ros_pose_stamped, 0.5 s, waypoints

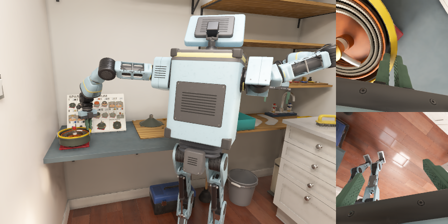R 326 -349 1117, 0 0 -100, 0 -100 0, 110. L -137 756 888, 0 0 -100, 96 -28 0, 10. Base. Camera -1114 -288 1359, 88 41 -25, 43 -90 3
right_pose: {position: {x: 0.3260, y: -0.3485, z: 1.1171}, orientation: {x: 1.000, y: 0.000, z: 0.000, w: 0.000}}
right_gripper: {position: 0.1100}
left_pose: {position: {x: -0.1367, y: 0.7558, z: 0.8880}, orientation: {x: 0.800, y: 0.600, z: -0.002, w: 0.000}}
left_gripper: {position: 0.0098}
base: {forward: 0.0000, left: 0.0000, turn_left: 0.000}

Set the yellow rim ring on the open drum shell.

right_pose: {position: {x: 0.3259, y: -0.3485, z: 1.1174}, orientation: {x: 1.000, y: 0.000, z: 0.000, w: 0.000}}
left_pose: {position: {x: -0.1367, y: 0.7559, z: 0.8869}, orientation: {x: 0.800, y: 0.600, z: -0.002, w: 0.000}}
left_gripper: {position: 0.0198}
base: {forward: 0.0000, left: 0.0001, turn_left: 0.000}
